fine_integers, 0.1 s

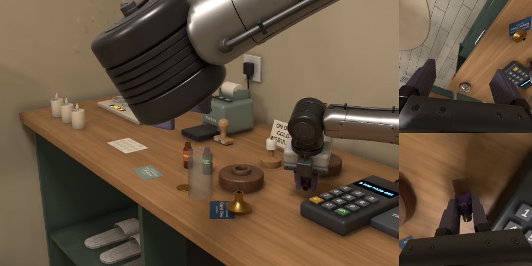R 413 -239 943, 10 -34 -93, -97 -25 -2, 23. L 487 137 1186, 0 0 -100, 0 -100 0, 94. Base. Camera 11 806 1420, 52 -79 -31, -84 -55 -1
41333,-23941,94274,22886,-17798,4366,2317,48702,13749,118621,-31415,-5,4,9400,0,0,0

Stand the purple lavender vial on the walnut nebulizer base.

42254,-23937,96074,22580,-19222,5108,1926,48708,13757,118623,-31413,-6,1,9400,6,-11,1
